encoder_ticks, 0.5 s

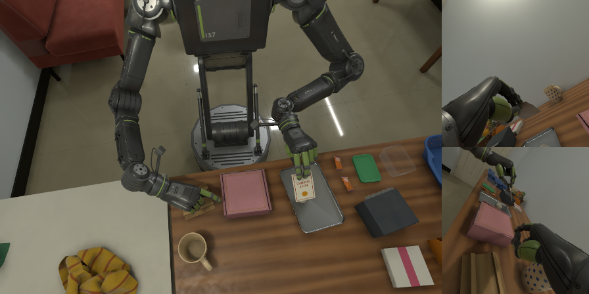R joints 45 27 -34 68 89 -65 -63, 585 -118 87, 15 31 -94, 28 90 34, 0, tips 32 78 95, 28 109 122, 5 40 64, -10 37 59, -22 37 55. L joints 29 42 -61 116 -48 -71 88, 544 192 165, 82 15 -55, -55 -8 -83, 0, tips 15 -39 124, 24 -50 125, 6 -52 125, -10 -42 57, -22 -41 52. Torso joints 421. Base. Camera 795 -14 876, -45 -3 -89, 5 100 -6
2562,2351,1664,2824,3059,1308,1330,0,32,78,95,28,109,122,5,40,64,-10,37,59,-22,37,55,2380,2527,1359,3370,1507,1242,3047,0,15,-39,124,24,-50,125,6,-52,125,-10,-42,57,-22,-41,52,421,0,0,2048

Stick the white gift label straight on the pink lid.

2561,2351,1664,2824,3059,1309,1329,0,32,78,95,28,109,122,5,40,64,-10,37,59,-22,37,55,2395,2331,1282,3278,1429,1208,3005,0,16,-44,122,23,-47,124,6,-50,124,-11,-43,57,-21,-40,53,422,0,0,2048
